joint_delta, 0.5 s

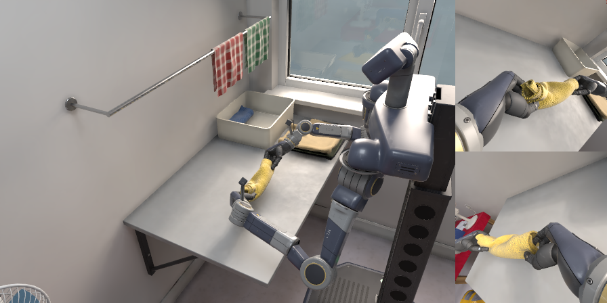R joints 77 41 -90 101 -99 51 -140, 465 -94 861, -13 90 -42, 96 1 -28, 0, tips 18 37 123, 16 59 124, 6 45 63, -10 43 56, -22 42 51. L joints 67 41 -79 90 -88 61 -158, 476 101 861, -27 -86 -43, -96 19 22, 3, tips 18 -35 123, 16 -60 124, 7 -45 63, -10 -43 56, -22 -42 51. Torso joints 518. Base. Camera 30 1098 1808, 39 -73 -56, -90 -43 -7

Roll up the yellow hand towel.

R507490495483515494452500t498505498i501495499m500500500r500500500l501499500 L490498500482502499483497t497492497i501508498m500500500r500500500l500500500 B500500500
